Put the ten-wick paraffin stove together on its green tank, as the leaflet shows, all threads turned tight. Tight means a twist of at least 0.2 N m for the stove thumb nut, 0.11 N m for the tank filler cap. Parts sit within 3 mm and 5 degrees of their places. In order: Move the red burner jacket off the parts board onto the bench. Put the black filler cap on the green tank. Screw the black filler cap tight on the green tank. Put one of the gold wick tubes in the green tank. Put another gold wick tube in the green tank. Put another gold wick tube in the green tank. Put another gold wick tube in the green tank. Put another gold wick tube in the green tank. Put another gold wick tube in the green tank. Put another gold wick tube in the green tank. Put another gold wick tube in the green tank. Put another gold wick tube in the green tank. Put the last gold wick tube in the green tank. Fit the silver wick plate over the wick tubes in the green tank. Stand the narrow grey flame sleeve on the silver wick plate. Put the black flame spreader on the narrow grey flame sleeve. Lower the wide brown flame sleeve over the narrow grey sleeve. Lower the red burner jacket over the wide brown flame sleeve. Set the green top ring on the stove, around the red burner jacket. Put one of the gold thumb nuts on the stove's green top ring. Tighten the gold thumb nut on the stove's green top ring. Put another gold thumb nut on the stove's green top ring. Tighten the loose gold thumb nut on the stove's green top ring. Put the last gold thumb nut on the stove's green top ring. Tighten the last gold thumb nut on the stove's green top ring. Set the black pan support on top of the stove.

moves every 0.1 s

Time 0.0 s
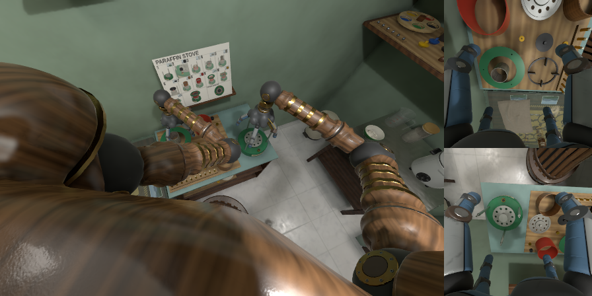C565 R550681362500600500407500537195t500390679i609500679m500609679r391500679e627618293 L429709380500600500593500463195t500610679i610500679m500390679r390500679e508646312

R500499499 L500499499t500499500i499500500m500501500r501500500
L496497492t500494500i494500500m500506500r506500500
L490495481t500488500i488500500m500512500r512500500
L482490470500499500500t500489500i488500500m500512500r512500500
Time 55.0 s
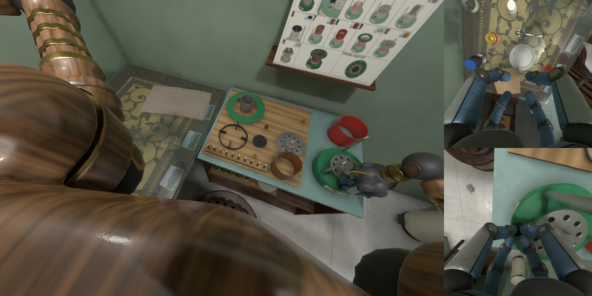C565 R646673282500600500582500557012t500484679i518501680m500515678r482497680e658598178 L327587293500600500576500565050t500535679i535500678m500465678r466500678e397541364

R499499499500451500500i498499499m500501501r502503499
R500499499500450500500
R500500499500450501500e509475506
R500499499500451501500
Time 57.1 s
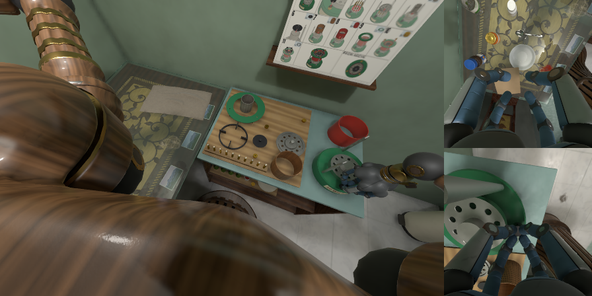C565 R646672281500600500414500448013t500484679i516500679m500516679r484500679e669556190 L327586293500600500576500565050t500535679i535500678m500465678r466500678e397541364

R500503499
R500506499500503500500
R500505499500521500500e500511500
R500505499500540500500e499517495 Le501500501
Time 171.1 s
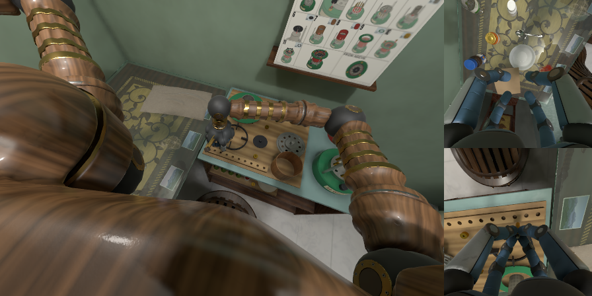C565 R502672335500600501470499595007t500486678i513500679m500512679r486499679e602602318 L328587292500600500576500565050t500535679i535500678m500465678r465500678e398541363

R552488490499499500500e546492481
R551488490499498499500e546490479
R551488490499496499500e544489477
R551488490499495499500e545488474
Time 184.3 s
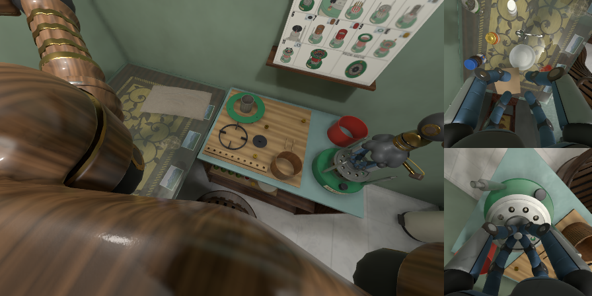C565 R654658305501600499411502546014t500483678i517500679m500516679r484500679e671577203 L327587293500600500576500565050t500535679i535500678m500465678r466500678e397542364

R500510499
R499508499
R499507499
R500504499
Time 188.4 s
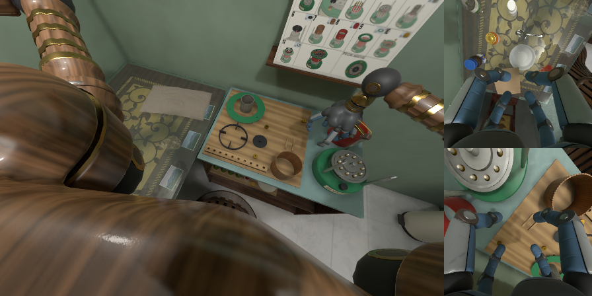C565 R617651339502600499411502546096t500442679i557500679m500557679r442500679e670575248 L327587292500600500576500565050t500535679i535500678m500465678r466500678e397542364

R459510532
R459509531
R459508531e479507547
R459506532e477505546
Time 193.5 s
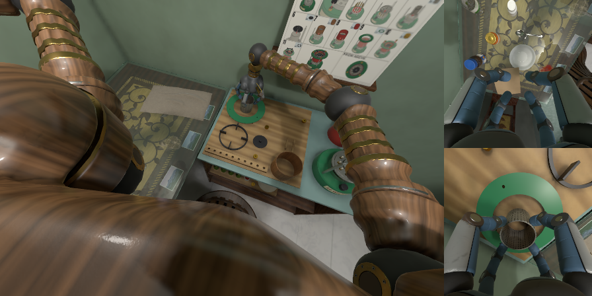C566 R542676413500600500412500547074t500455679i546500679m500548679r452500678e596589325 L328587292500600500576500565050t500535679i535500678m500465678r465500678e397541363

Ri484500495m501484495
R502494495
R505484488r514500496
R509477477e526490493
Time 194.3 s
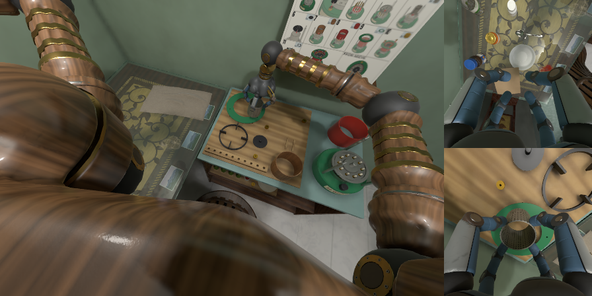C565 R551663395501600502412500547074t500455679i546500679m500548678r453500678e619584315 L328587292500600500576500565050t500535679i535500678m500465678r466500678e397541363

R537485463e540493474
R540487465e538495472
R541488466e536497470
R542488466e535496468
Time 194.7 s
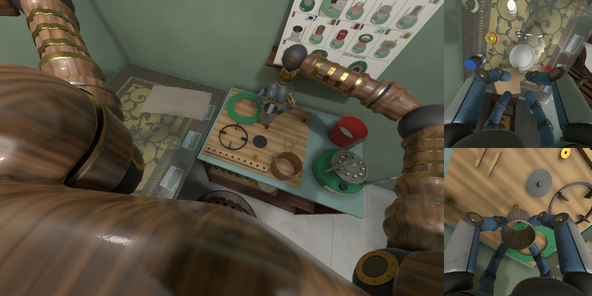C565 R569657378500600502412500547074t500455679i546500679m500548678r453500678e638582302 L328587292500600500576500565050t500535679i535500678m500465678r466500678e397541363

R541488466e533494467
R541487466e531493466
R541486466e530494463
R540487465e528493462
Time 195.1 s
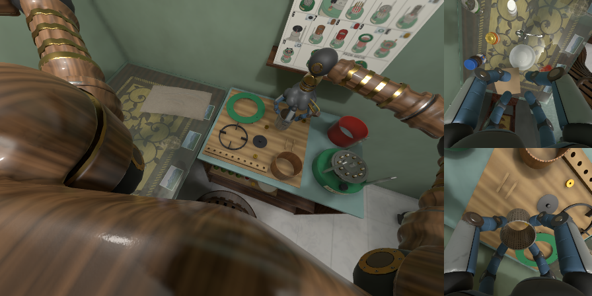C565 R585652365500600501412500547074t500455679i546500679m500548678r453500678e653579285 L328587292500600500576500565050t500535679i535500678m500465678r465500678e397541363

R540486465e526492461
R540485465e524493459
R540485466e522492458
R539485465e520490457
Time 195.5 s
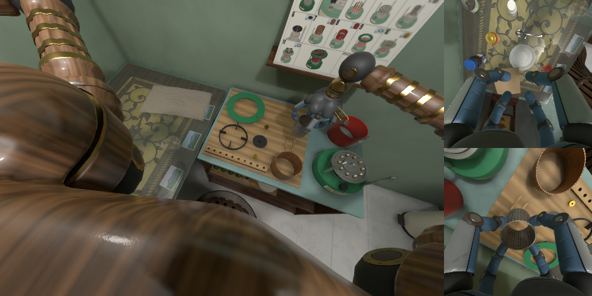C565 R604645349500600501412500547074t500455679i546500679m500548678r453500678e664576266 L327587292500600500576500565050t500535679i535500678m500465678r466500678e397541364

R539484465e518489456
R538483465
R538483465
R538484465
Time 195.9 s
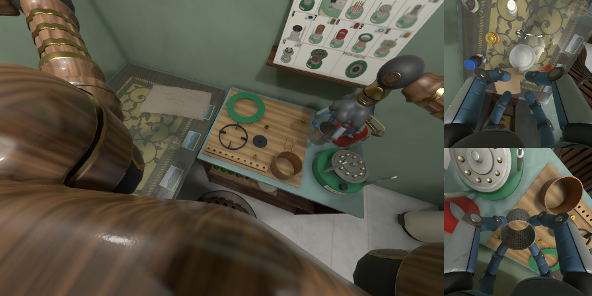C565 R620638334500600501412500547074t500455679i546500679m500548678r453500678e671572245 L327587292500600500576500565050t500535679i535500678m500465678r466500678e397541364

R538484465e508489455
R539487465e506491453
R540492464e503495453
R540499465e501498453
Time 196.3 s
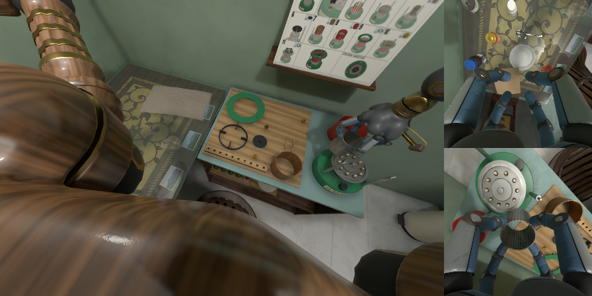C565 R637634318500600501412500547074t500455679i546500679m500548678r453500678e673569223 L327587292500600500576500565050t500535679i535500678m500465678r466500678e397542364

R540505466e498502457
R538510468e496506461
R534515471e495508466
R524519479e496509476
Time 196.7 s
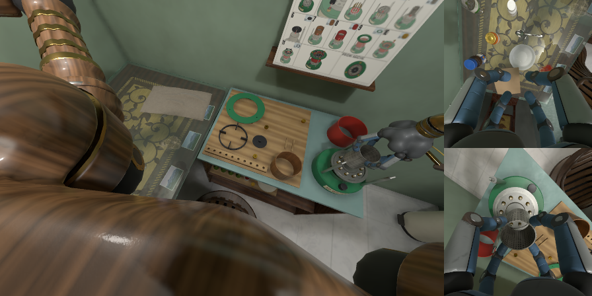C565 R651639307500600501412500547074t500455679i546500679m500548678r453500678e672572204 L327588293500600500576500565050t500535679i535500678m500465678r466500678e397542364

R511521490e498509490
R502517497
hold
R499500500
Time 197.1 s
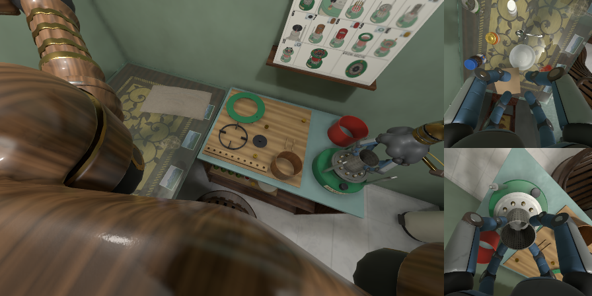C565 R654644304500600500412500547074t500455679i546500679m500548678r453500678e671574201 L327586293500600500576500565050t500535679i535500678m500465678r466500678e397541364

hold
hold
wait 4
R500500499
hold
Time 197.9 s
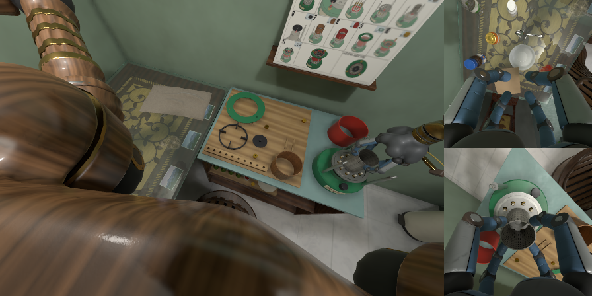C565 R654644304501600500412500547074t500455679i546500679m500548678r453500678e671574201 L327586293500600500576500565050t500535679i535500678m500465678r466500678e397541364

Rr515499496
hold
hold
R500505499
R500510498
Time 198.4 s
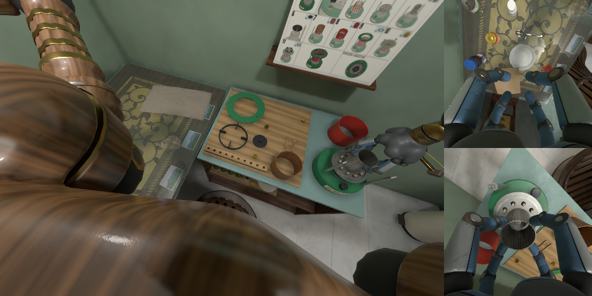C565 R654645304501600500412500547074t500455679i546500679m500548678r453500678e671574201 L327586293500600500576500565050t500535679i535500678m500465678r466500678e397541364

R500510498
R501507499
R500504499
hold
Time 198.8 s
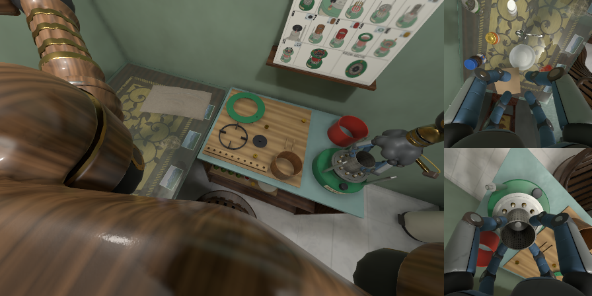C565 R655649304501600501412500547074t500455679i546500679m500548678r453500678e671576201 L327586293500600500576500565050t500535679i535500678m500465678r466500678e397541364

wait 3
Rt500505499i492500498m500492498r507499498
Rt500501500i499500500m500499500r501500500
Rt500499500i501500500m500501500r499500500
Rt500499500i501500500m500502500r499500500
Rt500498500i502500500m500502500r498500500
Rt500497500i503500500m500503500r497500500
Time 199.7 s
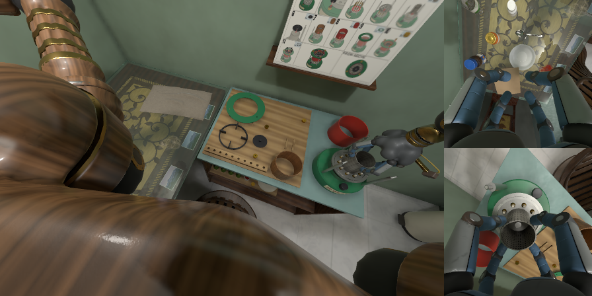C565 R655649304501600500412500547078t500452679i548500679m500550679r451500679e671576201 L327586293500600500576500565050t500535679i535500678m500465678r465500678e397541364

Rt500490500i509500500m500508500r491500500
Rr493500500
Rm500504500r495500500
Rm500501500
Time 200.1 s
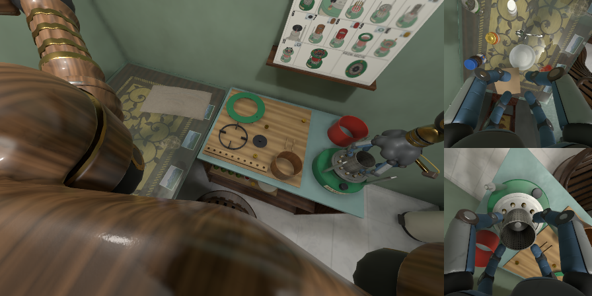C565 R654649304500600500412500547095t500443679i557500679m500557679r443500679e671577201 L327586293500600500576500565050t500535679i535500678m500465678r466500678e397541364

R500500499
hold
R500496499
R500490499
R500487499
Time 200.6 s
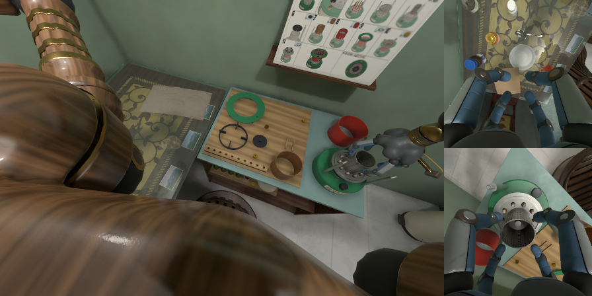C565 R654646304500600500412500547095t500442679i557500679m500557679r443500679e671576201 L327586293500600500576500565050t500535679i535500678m500465678r466500678e397541364

R500488499
R500491499
hold
hold
hold
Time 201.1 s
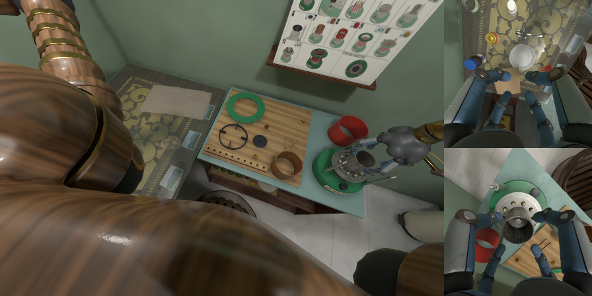C565 R654644304501600500412500547095t500442679i557500679m500557679r443500679e671574201 L327586293500600500576500565050t500535679i535500678m500465678r465500678e397541364

R491492506t500506500i494500500m500495500r505500500
R480485513t500512500i488500500m500489500r511500500e504491521
R469485521t500513500i488500500m500488500r512500500e505490533
R460491527t500513500i487500500m500488500r512500500e505496540
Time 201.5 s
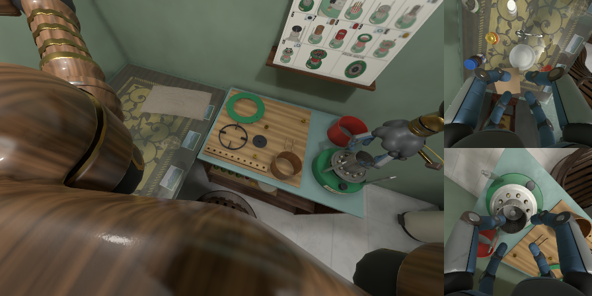C565 R647640310501600500412500547076t500453679i548500679m500549679r451500679e672572209 L327587293500600500576500565050t500535679i535500678m500465678r466500678e397542364

R456505527t500513500i487500500m500488500r512500500e502507545
R457517525t500513500i487500500m500488500r512500500e500513542
R457524523t500513500i487500500m500488500r512500500e497516543
R457525522i487500500m500488500r512500500e495517543
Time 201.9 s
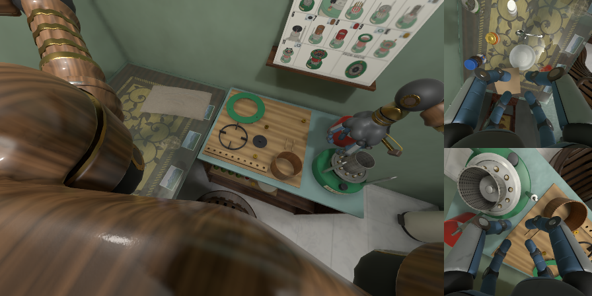C565 R628646322501600500412501547046t500469679i533500679m500535679r465500679e673576228 L327587293500600500576500565050t500535679i535500678m500465678r466500678e397542364

R456524520t500506500i494500500m500489500r511500500
R455524518t500504500i494500500m500494500r506500500
R455524517t500502499i496500499m500498499r502500499
R455524517i498500499m500498499r502500499
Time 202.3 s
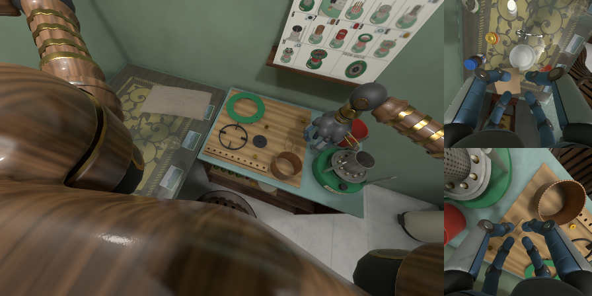C565 R608657331501600500412501547030t500476679i524500680m500525679r475500679e669584246 L327587292500600500576500565050t500535679i535500678m500465678r466500678e397542364

R455524517m500498500r502500500e484518541
R455524516e482517541
R454523516e479519540
R454524516e476521539
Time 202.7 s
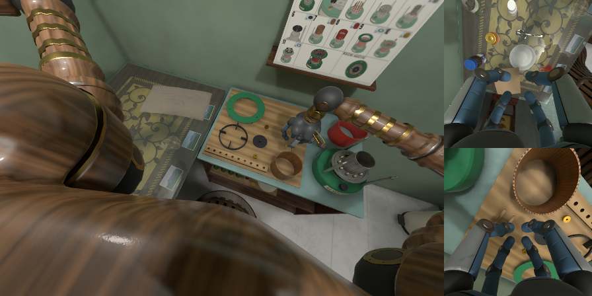C565 R588667339501600500412501547028t500476678i524500679m500524679r476500679e661592265 L327587292500600500576500565050t500535679i535500678m500465678r466500678e397542364

R455524516e474520538
R455524516e472519537
R455523516e470518536
R457522516e469517533
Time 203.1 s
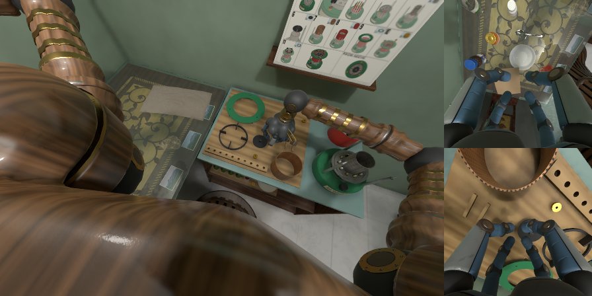C565 R567678346501600499412501547028t500476678i524500679m500524679r476500679e648601282 L327587292500600500576500565050t500535679i535500678m500465678r465500678e397541364

R468519513501500501500e475514523
R481516508
R492509503
hold
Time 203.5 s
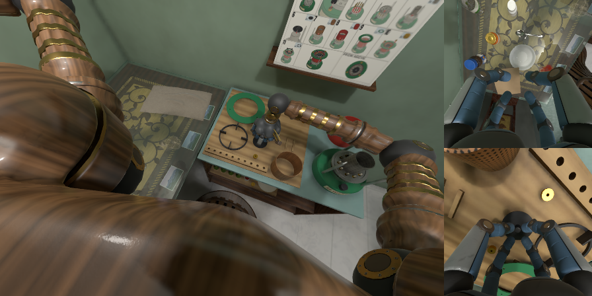C565 R557686351500600500412501547028t500476678i524500679m500524679r476500679e641605288 L328587292500600500576500565050t500535679i535500678m500465678r466500678e397542363

hold
hold
hold
R501504499
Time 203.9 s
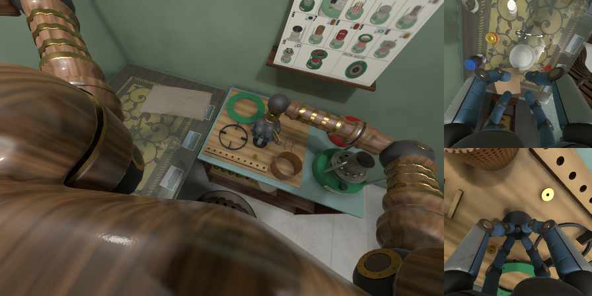C565 R557686351500600500412500547028t500476678i524500679m500524679r476500679e641606288 L328587292500600500576500565050t500535679i535500678m500465678r465500678e397542364

R502509498
R502510498
R502508499
R501504499
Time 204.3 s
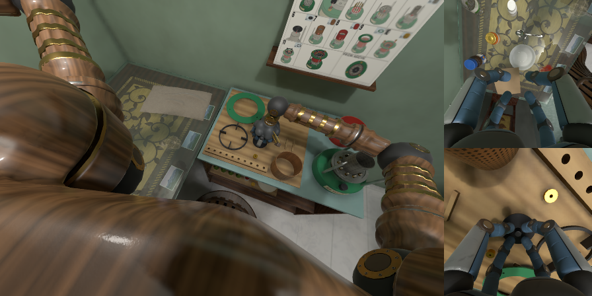C565 R558689350500600500412500547028t500476678i524500679m500524679r476500679e640608287 L328587292500600500576500565050t500535679i535500678m500465678r465500678e397542364

hold
hold
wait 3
R501499498
hold
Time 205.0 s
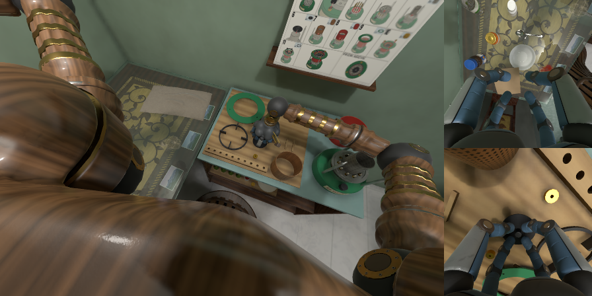C565 R558690350500600500412500547028t500476678i524500679m500524679r476500679e640608287 L328587292500600500576500565050t500535679i535500678m500465678r466500678e397542364

hold
R500500499
Rt500502501i498500500m500497500r503500500
Rt500504501i495500500m500495500r505500500
Rt500504500m500495500r506500500
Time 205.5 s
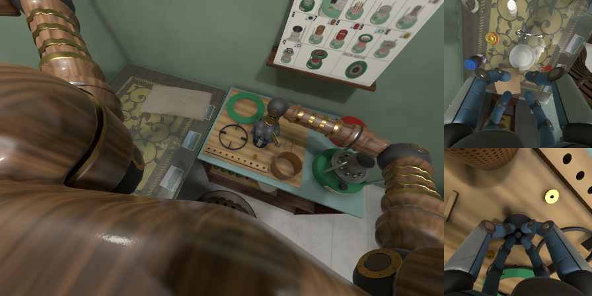C565 R558690350500600500412500547022t500479679i521500679m500521679r479500679e640608287 L328587292500600500576500565050t500535679i535500678m500465678r465500678e397542364

Rt500506500i495500500m500494500r506500500
Rt500506500i495500500m500494500r506500500
Rt500505500i495500500m500494500r506500500
Rt500506500i495500500m500494499r507500499
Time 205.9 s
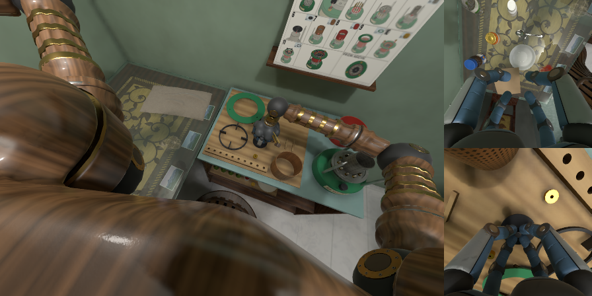C565 R558690350500600500412500547013t500484680i517500679m500516680r484500680e640608287 L328587292500600500576500565050t500535679i535500678m500465678r465500678e397542364

Rt500502499i498500499m500496498r504500498
Rt500505497i493500496m500492495r508500495
Rt500508494i489500493m499487492r512500492
R501498498t500509495i488500493m499486492r513500492
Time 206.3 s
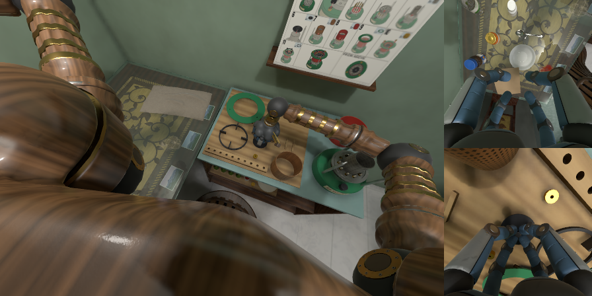C565 R558690350500600500412500547010t500485679i516500679m501515679r486500679e640608287 L328587292500600500576500565050t500535679i535500678m500465678r465500678e397542364

R507490496t500509495
R515481494t500507496i491500495m499489494r511500494
R527475491t500506497i492501496m499491495r509500495
R537473487m499490495e526480478
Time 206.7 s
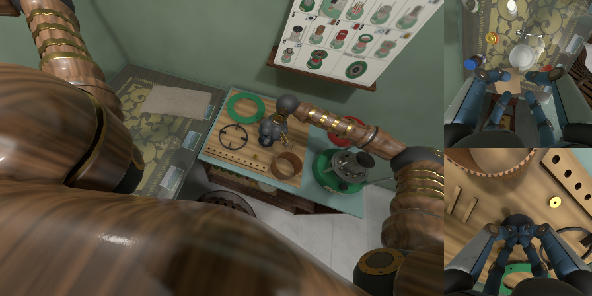C565 R567682347500600501412500547010t500485679i516500679m500515679r486500679e646604282 L328587292500600500576500565050t500535679i535500678m500465678r466500678e397541363

R541472485t500507496i490500495m499489494r511500494
R542471485t500508495i489500494m499488493r512500493
R542471485t500509495m499487493r513500493
R541472484
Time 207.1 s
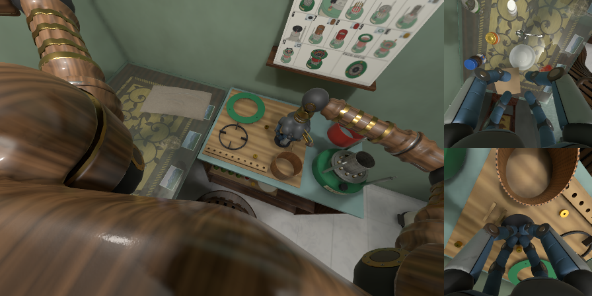C565 R585669341500600501412499547010t500485679i516500679m500515679r486500679e658596269 L327587292500600500576500565050t500535679i535500678m500465678r466500678e397541364

R541472482e520479469
R541474480e519477468
R541475479
R541476478
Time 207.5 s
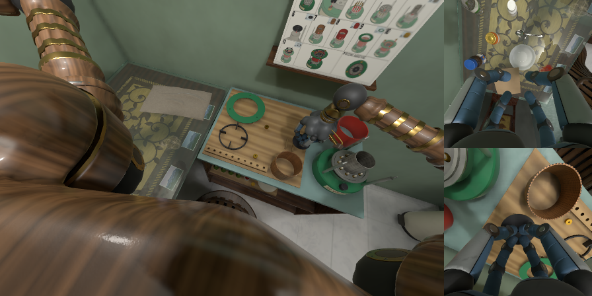C565 R602658333500600501412499547010t500485679i516500679m500515679r486500679e667586253 L327587292500600500576500565050t500535679i535500678m500465678r466500678e397541364

R541477477
R541477477
R541477477e509480462
R541477477
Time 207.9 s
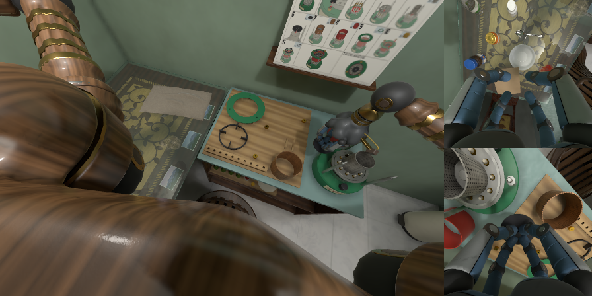C565 R620648323500600501412499547010t500485679i516500679m500515679r486500679e672579234 L327587292500600500576500565050t500535679i535500678m500465678r466500678e397542364

R541477477
R541477476
R541477476499500500500
R541479477e500483467
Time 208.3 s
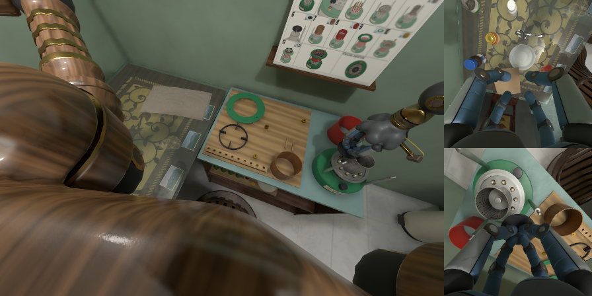C565 R638638313499600500412499547010t500485679i516500679m500515679r486500679e673573216 L327587293500600500576500565050t500535679i535500678m500465678r466500678e397542364

R542487477e498488469
R540497478e497495470
R530506483
R518510489
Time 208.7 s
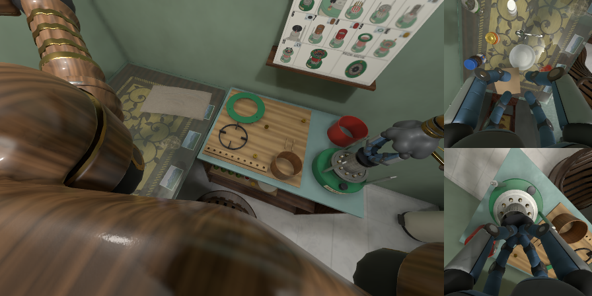C565 R653637305499600500412499547010t500485679i516500679m500515679r486500679e671570203 L327587293500600500576500565050t500535679i535500678m500465678r466500678e397542364

R508507496
R502503499t500506497i492501495m499491495r509499495
hold
hold
